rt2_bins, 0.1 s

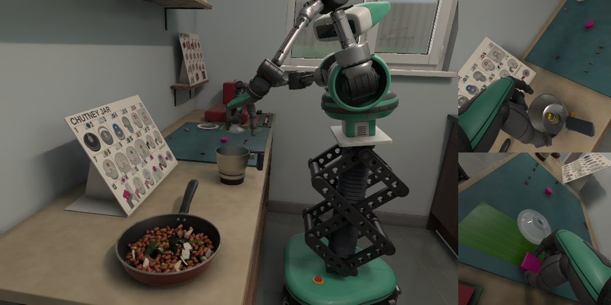R 548 -404 827, 0 1 -100, 15 99 1, 16, tips 15 24 124, 15 67 125, 7 44 67, -10 40 59, -21 40 54. L 432 336 983, 1 1 -100, -90 43 -1, 60, tips 15 4 124, 15 -98 125, 7 -43 74, -10 -40 66, -21 -40 60. Base. Camera 302 1353 1244, 15 -94 -32, -99 -17 3

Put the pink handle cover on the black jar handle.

0 126 135 140 129 128 131 251 128 128 128 128 128 128 128 128 128 128 128 128 128 128 127 128 128 128 128 128 128 96 128 128 128 128 128 128 128 128 128 128 128 128 128 128 128 128 128 128
